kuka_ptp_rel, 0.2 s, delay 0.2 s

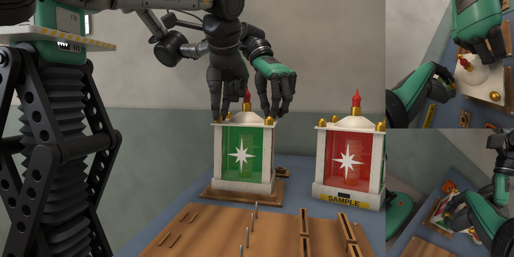R joints 36 25 -57 96 66 -71 -39, 370 26 977, -5 -5 -100, -2 100 -5, 19, tips 14 30 124, 24 64 125, 6 64 125, -10 42 59, -22 41 53. L joints 21 38 -36 99 53 -56 -21, 473 130 976, 8 0 -100, -63 77 -5, 20, tips 15 -29 124, 24 -64 125, 6 -64 125, -10 -41 61, -21 -39 56. Torso joints 450. Base. Camera 523 -604 1028, -31 94 -13, 95 31 0

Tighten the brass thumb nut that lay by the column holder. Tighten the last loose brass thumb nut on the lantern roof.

R: PTP_REL {A1 2.39, A2 -2.73, A3 -1.26, A4 -5.17, A5 3.32, A6 -5.21, A7 -13.01}
R: GRIP(9.9)
L: PTP_REL {A1 -1.06, A2 -4.49, A3 1.01, A4 0.43, A5 -9.81, A6 -6.57, A7 12.53}
L: GRIP(10.6)
L: SET_middle({middle_x -0.6, middle_y -0.9, middle_z 0.2})
